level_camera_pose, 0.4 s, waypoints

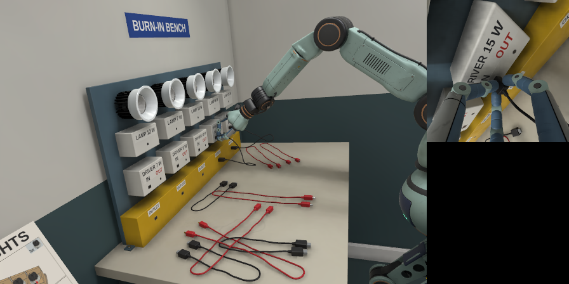R -15 337 1300, -75 59 31, 55 81 -23, 14, tips 0 -7 142, 18 7 145, -17 7 145. Base. Camera 1298, -3 27 96, 99 13 0
R496584575425559531555581477014t500500500i500500500m500500500 B500500500

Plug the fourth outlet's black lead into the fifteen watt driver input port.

R498583574425559531555581477036t500482504i505506501m495505501
